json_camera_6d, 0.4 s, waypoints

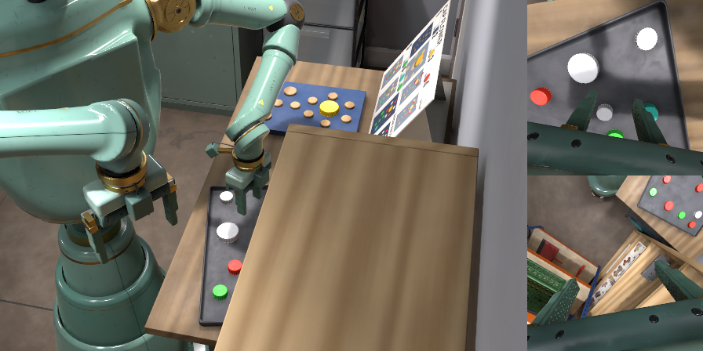R -190 89 1163, 3 71 70, 80 -44 42, 110. L -32 59 1766, 1 72 69, 56 -58 59, 51. Base. Camera 1348, -3 -72 -70
{"right": {"position": [-0.190, 0.089, 1.163], "rotation": [-0.605, -0.543, 0.582, 0.795, -0.441, 0.416], "gripper": 0.110}, "left": {"position": [-0.032, 0.059, 1.766], "rotation": [-0.831, -0.380, 0.406, 0.556, -0.581, 0.594], "gripper": 0.051}, "base": [0.000, 0.000, 0.000]}

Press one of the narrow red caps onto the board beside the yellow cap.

{"right": {"position": [-0.189, 0.089, 1.163], "rotation": [-0.605, -0.543, 0.582, 0.795, -0.441, 0.416], "gripper": 0.110}, "left": {"position": [-0.064, 0.166, 1.673], "rotation": [-0.844, -0.363, 0.394, 0.535, -0.596, 0.599], "gripper": 0.051}, "base": [0.000, 0.000, 0.000]}
